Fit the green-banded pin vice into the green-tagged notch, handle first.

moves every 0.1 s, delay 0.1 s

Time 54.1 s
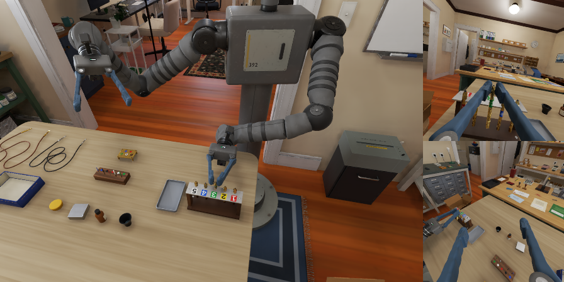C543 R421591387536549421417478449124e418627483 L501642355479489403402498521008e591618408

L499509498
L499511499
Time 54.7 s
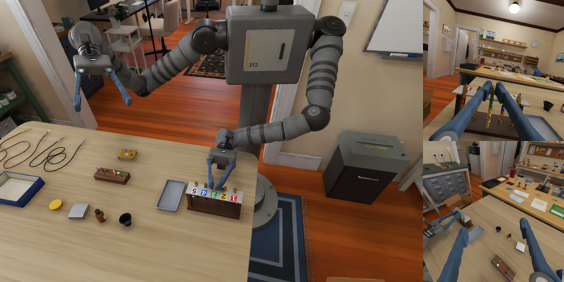C543 R421591387536549421417478449124e418627483 L501647355479489403402498521008e590620410

hold
hold
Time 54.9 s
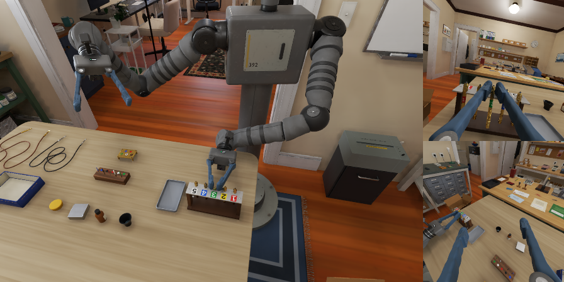C543 R421591387536549421417478449124e418627483 L501647355479488403402498521008e590621410

L500502501500500500510
L500502501500500500507
hold
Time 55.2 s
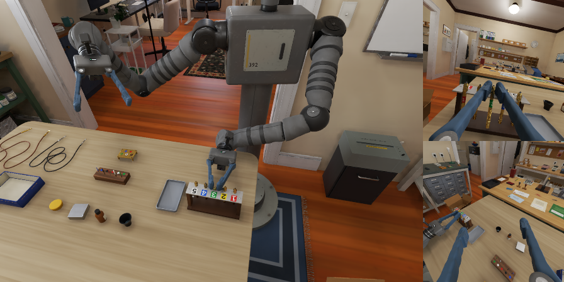C543 R421591387536549421417478449124e418627483 L501647355479488403402498521008e590621410

hold
hold
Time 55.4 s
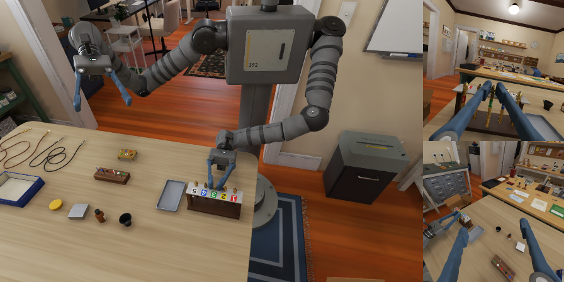C543 R421591387536549421417478449124e418627483 L501647356479488403402498521016e590621410

hold
hold
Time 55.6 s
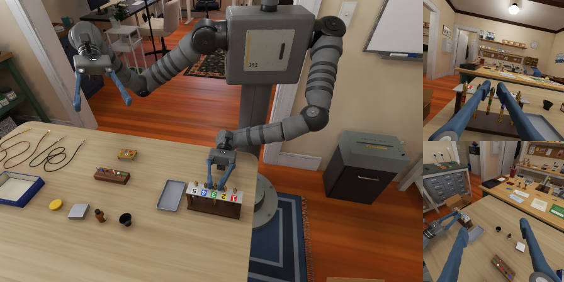C543 R421591387536549421417478449124e418627483 L501647356479487403402498521015e590621410

L501500504
L502498508501500500500
